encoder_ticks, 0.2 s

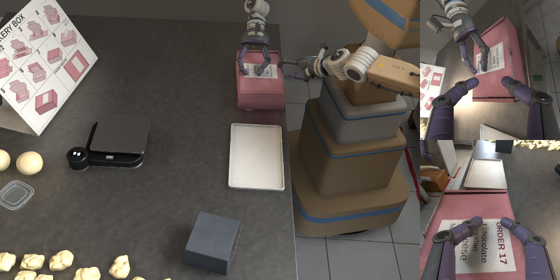R joints 60 11 -76 64 -32 4 140, 492 83 84, 22 83 -52, 97 -26 1, 28, tips 0 -20 146, 0 25 148. L joints 50 63 -65 120 -34 -6 103, 406 165 142, 40 -71 -58, -73 14 -67, 36, tips 0 27 146, 0 -26 147. Torso joints 495. Base. Camera 893 1338 1114, -14 -68 -72, -98 19 2
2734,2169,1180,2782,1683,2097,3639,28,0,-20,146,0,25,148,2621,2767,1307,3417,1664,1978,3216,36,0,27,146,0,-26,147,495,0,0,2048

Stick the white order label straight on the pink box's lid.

2734,2190,1184,2851,1670,2055,3672,21,0,-20,146,0,17,146,2631,2806,1322,3392,1653,2044,3208,46,0,33,146,0,-32,147,495,0,0,2048
